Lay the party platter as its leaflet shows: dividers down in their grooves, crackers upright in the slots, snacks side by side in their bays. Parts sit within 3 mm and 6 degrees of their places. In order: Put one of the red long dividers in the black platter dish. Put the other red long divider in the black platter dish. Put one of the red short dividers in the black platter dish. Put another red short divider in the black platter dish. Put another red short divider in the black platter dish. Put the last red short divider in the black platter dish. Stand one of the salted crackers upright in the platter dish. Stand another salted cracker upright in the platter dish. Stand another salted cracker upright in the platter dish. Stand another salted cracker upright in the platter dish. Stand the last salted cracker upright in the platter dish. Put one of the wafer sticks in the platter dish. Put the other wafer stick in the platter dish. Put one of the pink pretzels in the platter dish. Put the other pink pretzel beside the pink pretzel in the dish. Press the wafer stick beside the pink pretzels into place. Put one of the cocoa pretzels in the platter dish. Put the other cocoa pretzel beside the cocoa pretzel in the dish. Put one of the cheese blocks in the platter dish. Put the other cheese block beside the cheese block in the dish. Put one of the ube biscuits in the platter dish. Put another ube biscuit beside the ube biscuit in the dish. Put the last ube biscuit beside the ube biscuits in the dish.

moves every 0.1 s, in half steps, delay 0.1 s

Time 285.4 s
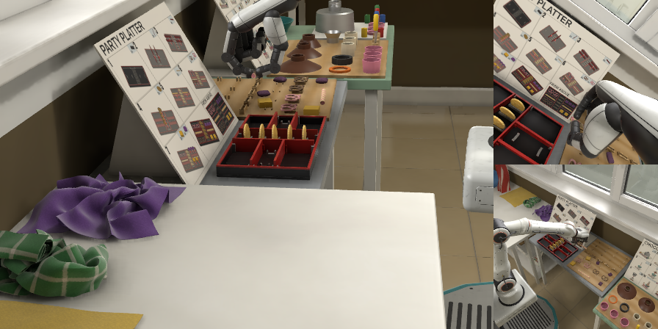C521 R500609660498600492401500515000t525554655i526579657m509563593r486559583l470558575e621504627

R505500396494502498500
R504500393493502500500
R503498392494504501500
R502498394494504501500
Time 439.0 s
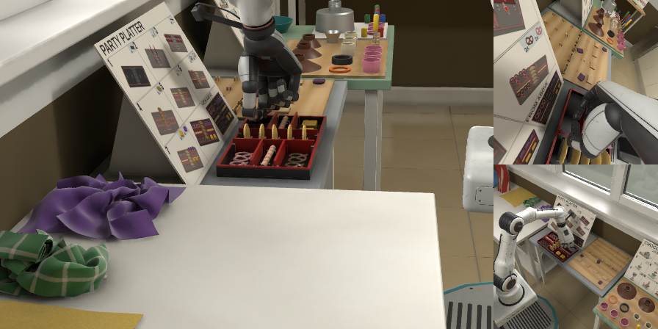C521 R499625638488595473538530587000t524553655i526577657m509562605r486557594l470556585e594512622

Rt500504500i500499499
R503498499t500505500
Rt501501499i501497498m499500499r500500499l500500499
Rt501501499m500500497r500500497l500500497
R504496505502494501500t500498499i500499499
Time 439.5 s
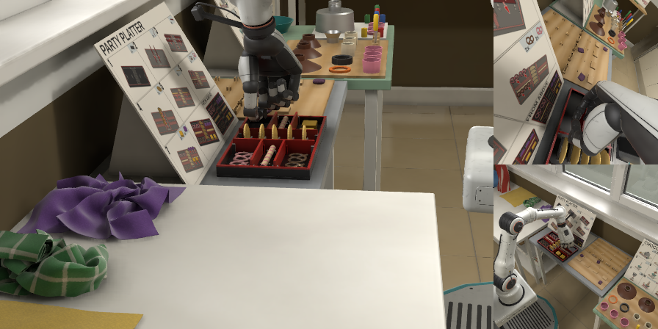C521 R500625638489595472538530587000t524557655i527575657m509562605r486557593l470556584e594512622

R507490514501482503500t500492501i499508500m500500499r500500499l501500499
R510488518501472506500t500486501i498517500m500500502r500500502l501500502
R511490519501468506500t500484502i498519500m499500503r500500503
R514494516504466505500i498513500
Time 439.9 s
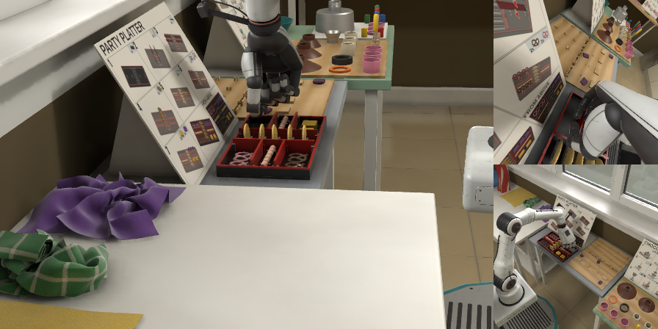C521 R501624641491595471523531592006t525547656i526586657m509562604r486557592l470556584e598511622

R515496514503464507500t500495500
R516498513503464507500t500498499
R516498513503464507500t500500498
R516498513503464507500
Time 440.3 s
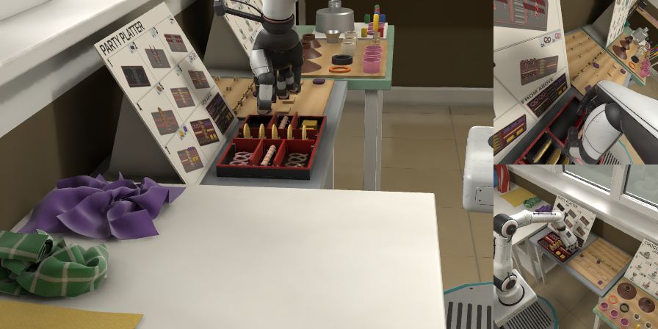C521 R504624644495595471496529596019t524538656i524595657m508562605r486557594l470556584e605507623

R514498511503466507500
R514498511503466507500
R513498513501464506500
R513498513501464506500
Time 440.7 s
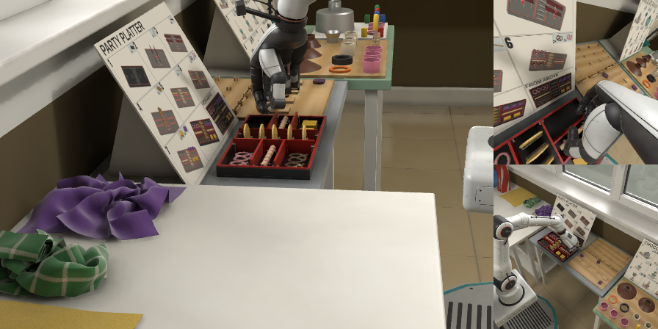C521 R507624646499596471469527591018t524539654i524595657m508562605r486557594l470556584e612505623

R511500512503466507500
R510498511503466507500
R510498514503464507500
R510498514503464507500
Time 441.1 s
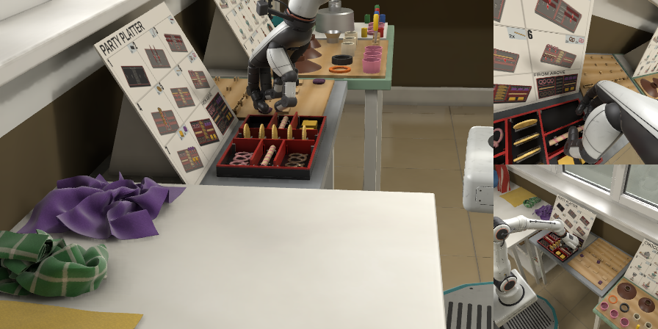C521 R509624649504596473444524579018t524539654i524595657m508562605r486557594l470556584e617504624

R509500513503466507500
R507500512501466506500
R506498513501466506500
R505498515503466507500
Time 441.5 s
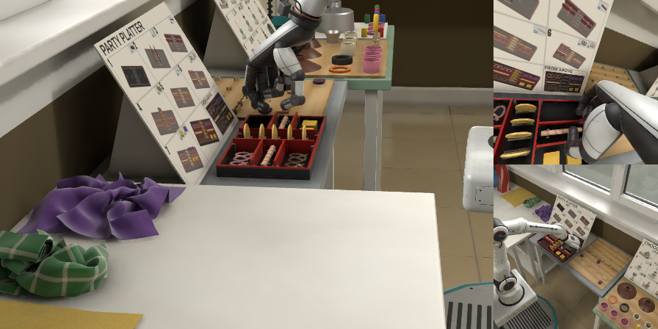C521 R511624652507597476423521561018t524539654i524595657m508562605r486557594l470556584e620504625

R505498515503464507500
R503500514501464506500
R503500514501466506500
R503500514501464506500
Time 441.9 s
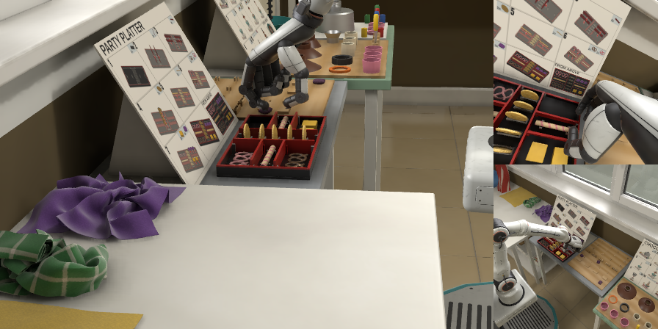C521 R511624655509598480409516538018t524539654i524595657m508562605r486557594l470556584e620504626

R501500513500464507500
R500500512500464507500
R500498512501464506500
R499500513501464506500
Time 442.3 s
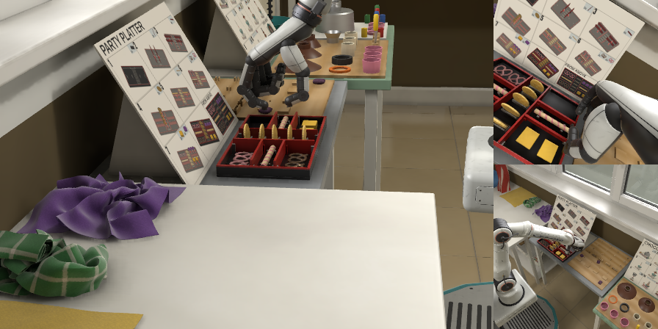C521 R511624657509598484401511511018t524539654i524595657m508562605r486557594l470556584e618504629

R497500515501464506500
R497500515501464506500
R496500514501464506500
R496500514500466504500
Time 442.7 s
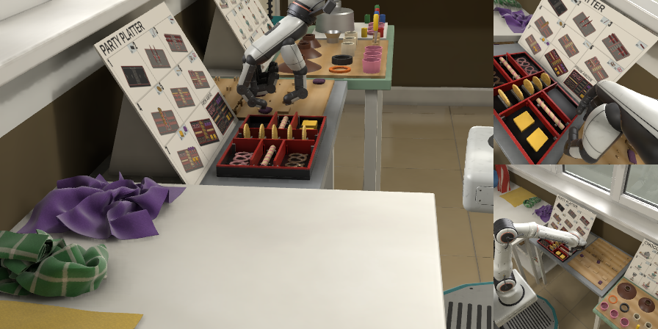C521 R510624661509599488402507484018t524539654i524595657m508562605r486557594l470556584e613506633

R496500514501464506500
R496500514502464504500
R494500513502464504500
R491500513501464506500
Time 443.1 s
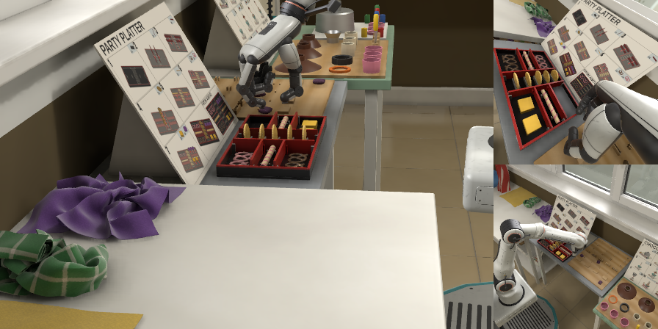C521 R509625664508599492410504458018t524539654i524595657m508562605r486557594l470556584e608508638

R490500515500464504500
R492500516500466504500
R492500516501466506500
R493500515502464504500
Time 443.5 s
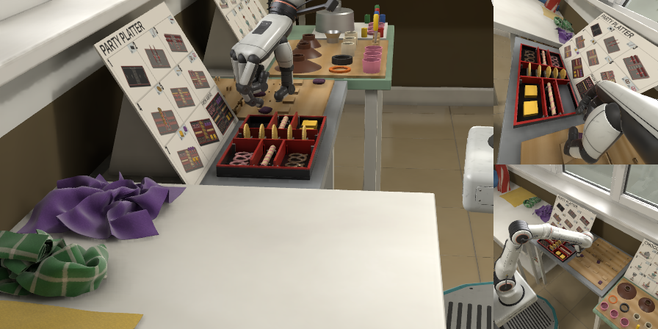C521 R507625667506600495424501435018t524539654i524595657m508562605r486557594l470556584e601512644

R494500517502464504500
R494502520501464506500
R495504523501466506500
R498504525501470503500
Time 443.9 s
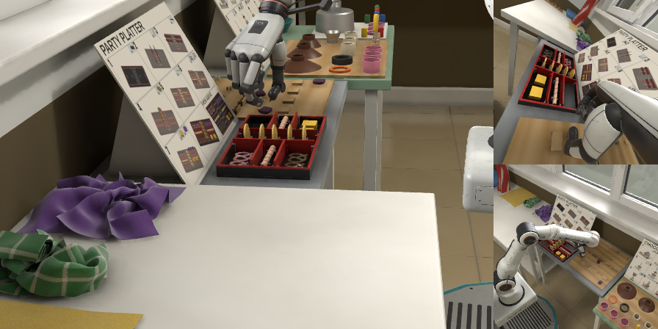C521 R505625672502600498446499416018t524539654i524595657m508562605r486557594l470556584e595517649

R500504526502476501500
R501504520502484501500
hold
R502500501500498500500
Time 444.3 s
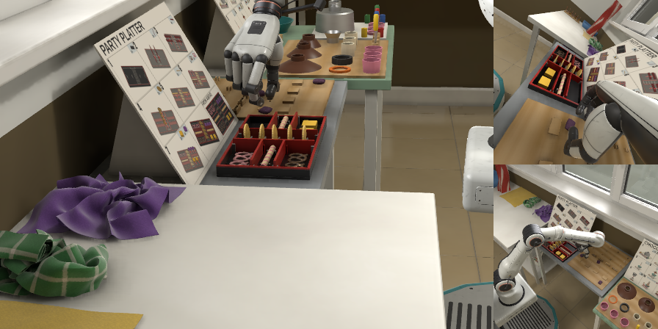C521 R504626676500600499459499409018t524539654i524595657m508562605r486557594l470556584e590522653

hold
hold
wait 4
R500514500502502501500
R502528501
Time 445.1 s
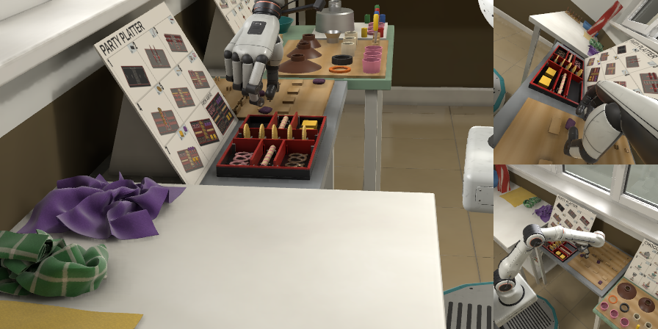C521 R504626676500600499460499408018t524539654i524595657m508562605r486557594l470556584e590522654

R503530499500502500500
R500520500
R501508498
hold
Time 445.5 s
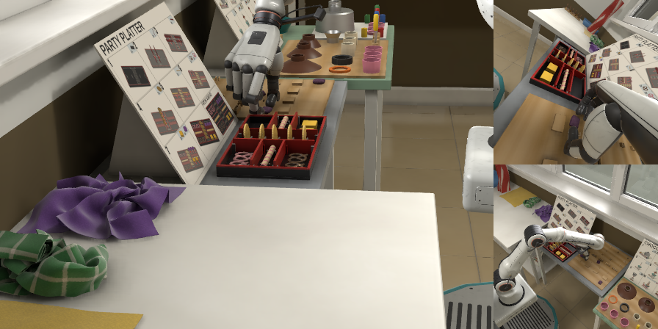C521 R504632677500600499459499409018t524539654i524595657m508562605r486557594l470556584e588524655

R503500499
hold
Rt500503500i500497500
Rt500505500i500495500
hold
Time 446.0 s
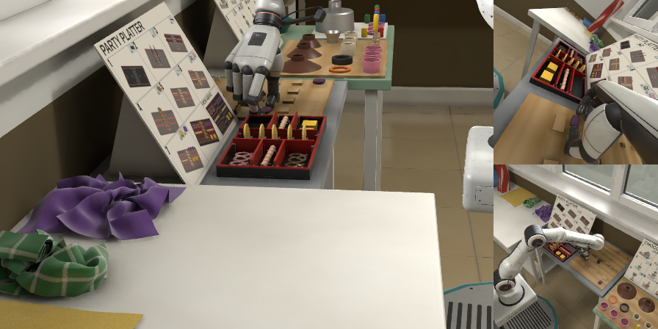C521 R504633676500600499459499409017t524539654i524594656m508562605r486557594l470556584e588524655

Ri501495500
Ri501495500
Rt500497500i500499500
Rt500499499m500500498r499500498l500500498
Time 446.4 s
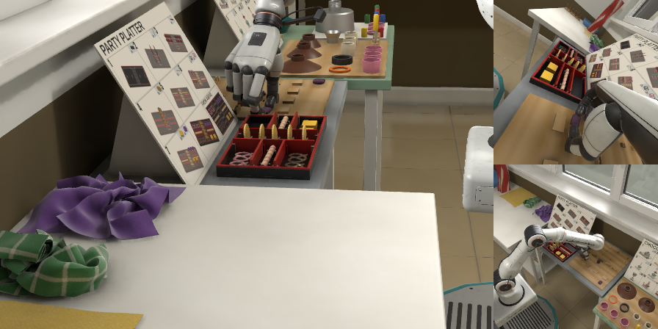C521 R504633676500600499459499409011t524543655i525590657m508562605r486557594l470556584e588524655

Rt500502499i500498499m500500496r499500496l500500497
R500498500t500502499l500500496
Rt500502500m500500496r500501497
R501496498r500501497l501501498
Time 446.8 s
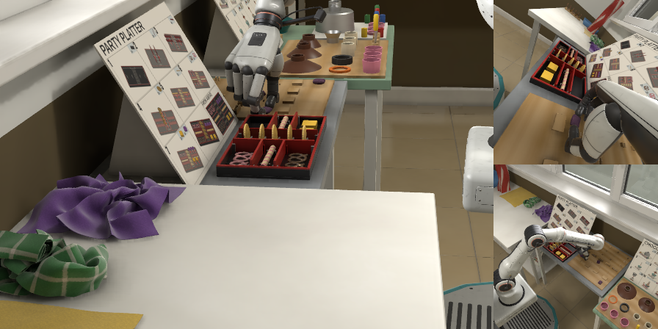C521 R504633676500600499459499409012t524542654i525589656m509562602r486557590l470556582e588524655

R503496499m500500498
Ri500498500
R502496501l500500499
hold
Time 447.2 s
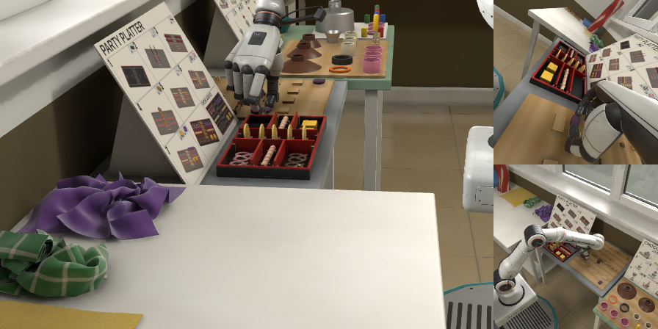C521 R504632676500600499459499409011t524543654i525588656m509562599r486558588l470557580e588524655

R501496498t500502500
R501494498i500498499
R501490498
R502488501
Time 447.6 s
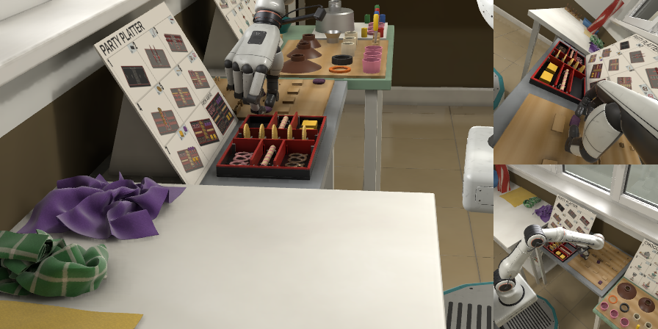C521 R504632676500600499459499409010t524543655i525588656m509562599r486558587l469557579e589523654

R503486499
R501486498i500498500
R501490498
hold
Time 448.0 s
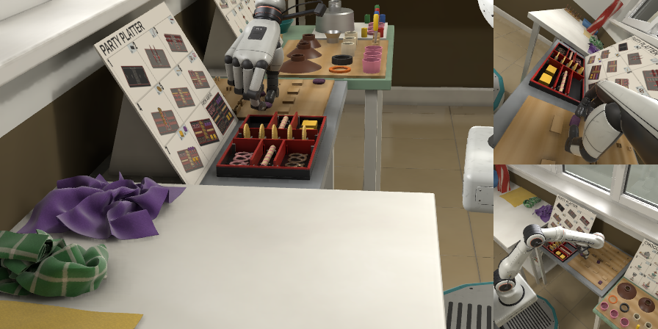C521 R504629676500600499459499409010t524543655i525588656m509562599r486558587l469557579e589523654

hold
hold
hold
R501482491499512497500
R500468481500524496500t500503499
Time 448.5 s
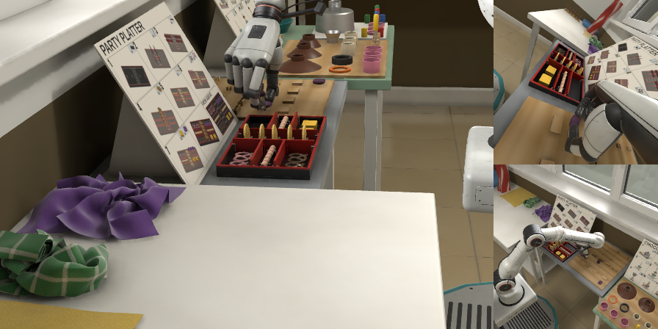C521 R504629676501600499458499409010t524543655i525587657m509562599r486558587l469557579e589523654

R502470478500530496500
R503484481499534494500
R504492483497536493500
R505494484498538496500
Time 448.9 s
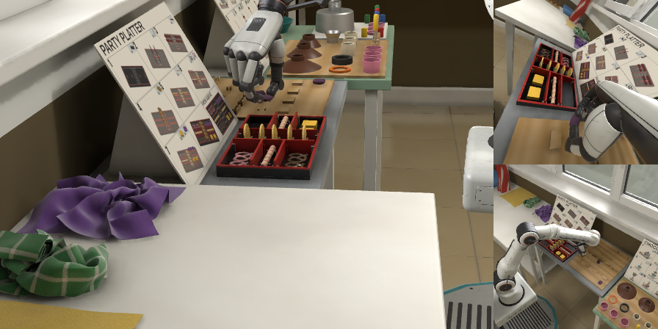C521 R505624672505600498437502422010t524544655i525588657m509562599r486558587l469557579e595517649

R505494484498538496500
R505496484499536494500
R505498484499536494500
R505498484498536496500
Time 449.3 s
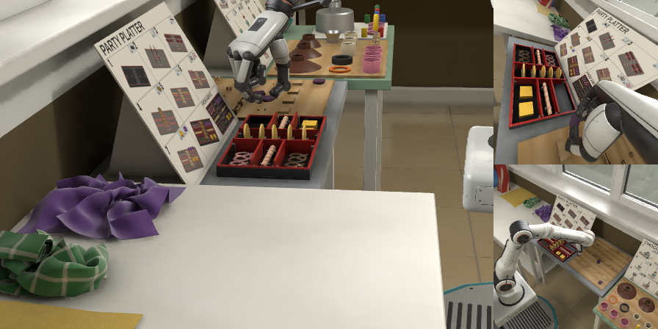C521 R505623668509599494418504443010t524544655i525588657m509562599r486558587l469557579e600513644

R506498487498536496500
R504498486499536494500
R504498486500536496500
R503496485500536496500
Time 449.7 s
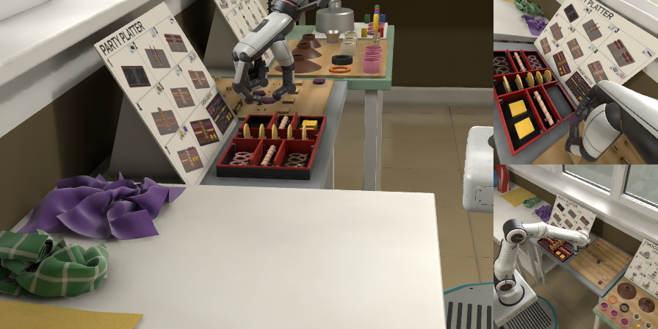C521 R506623665512599489405508468010t524544655i525588657m509562599r486558587l469557579e605510640

R503498485499536494500
R503498485499536494500
R503498485499536494500
R501498487499536494500
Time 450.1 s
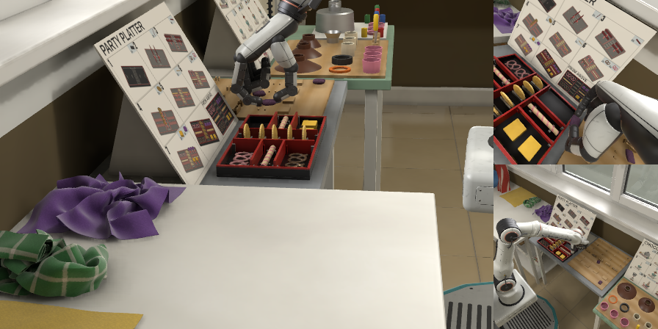C521 R507623662513598484401512496010t524544655i525588657m509562599r486558587l469557579e610507635

R501498487499536494500
R501498487500536493500
R500498486500536493500
R498498484499536494500
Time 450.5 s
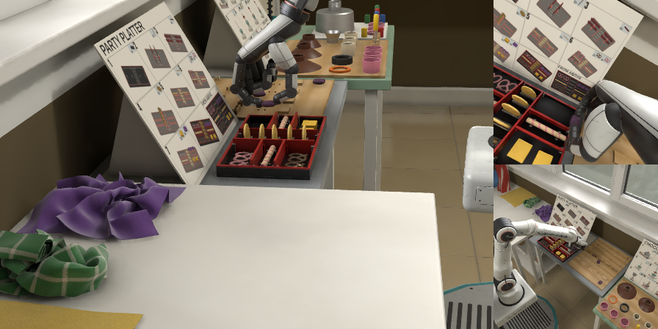C521 R507623659513597480404518523010t524544655i525588657m509562599r486558587l469557579e613506631

R500498486499536494500
R500498486499536494500
R497498486500536493500
R497498486498536492500
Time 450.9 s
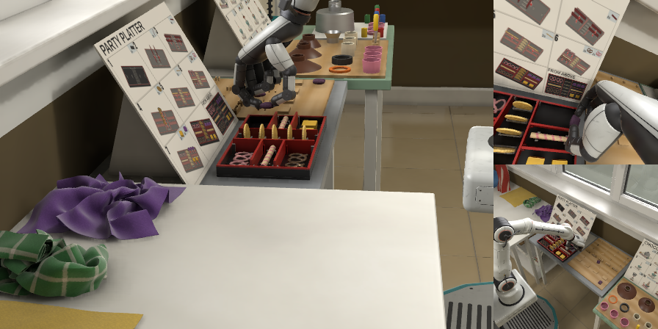C521 R506623655511596475415522549010t524544655i525588657m509562599r486558587l469557579e615505628

R497498486498536492500
R497500486498536492500
R497500486497536493500
R497500486497536493500
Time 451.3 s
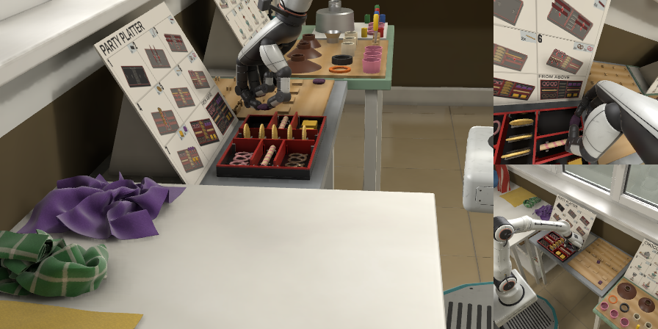C521 R505623652508595471434527570009t524544655i525588657m509562599r486558587l469557579e614505627

R496500488500536493500
R494500487500536493500
R494500487498536492500
R495498485498536492500
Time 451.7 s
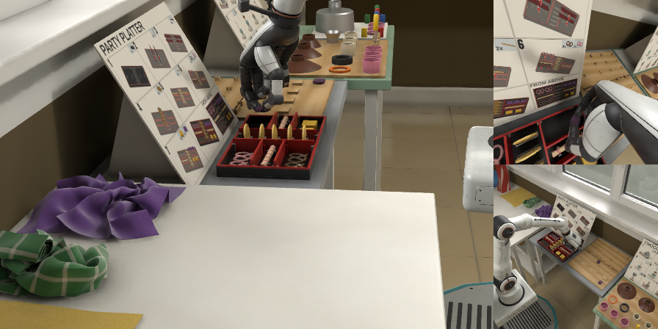C521 R504623650504595468457531585009t524544655i525588657m509562599r486558587l469557579e611506626

R495500485498536492500
R494500487497536493500
R494502484497536493500
R495502482497536493500
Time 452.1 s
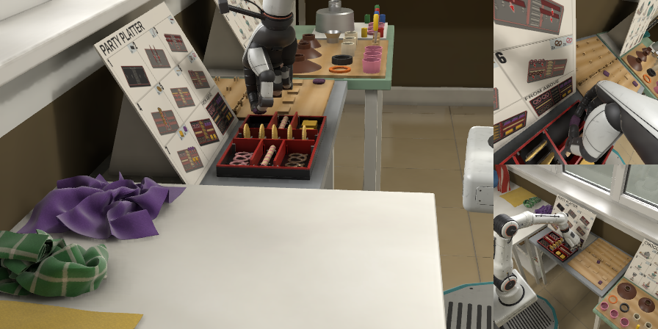C521 R502624646499594466485533593009t524544655i525588657m509562599r486558587l469557579e606507625

R494506480498534492500
R495508475497532493500
R496510473497528493500
R499510476496522495500
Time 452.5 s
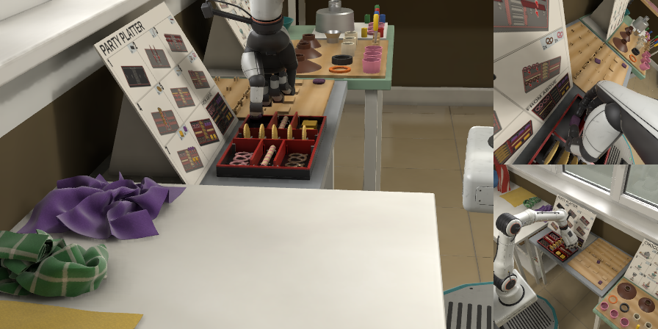C521 R500625641495594466511535593009t524544655i525588657m509562599r486558587l469557579e600510624

R499506487
R500502496498502499500
hold
hold
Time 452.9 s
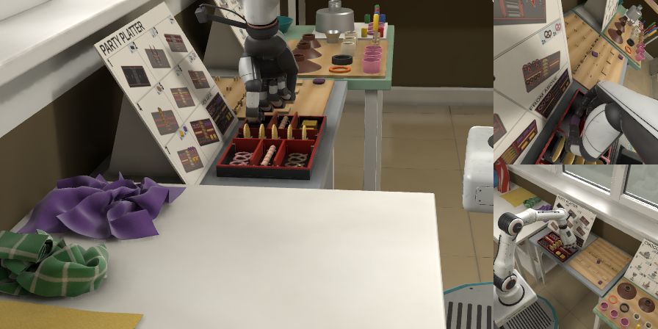C521 R500627639494593465519535592009t524544655i525588657m509562599r486558587l469557579e596511623

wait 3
R503498502
hold
R502498501
hold
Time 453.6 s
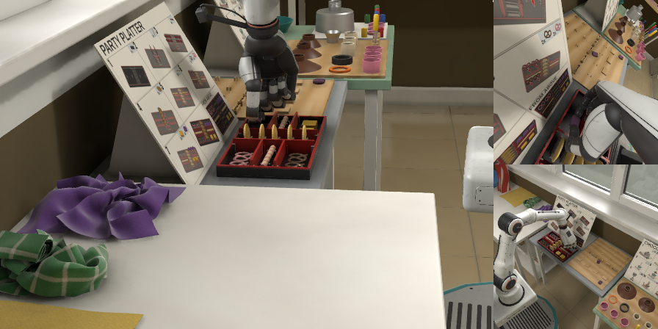C521 R500626639494593465518536592009t524544655i525588657m509562599r486558587l469557579e596511623

hold
R502506501502502501500
R501512498502504501500
R501512498
R503508499
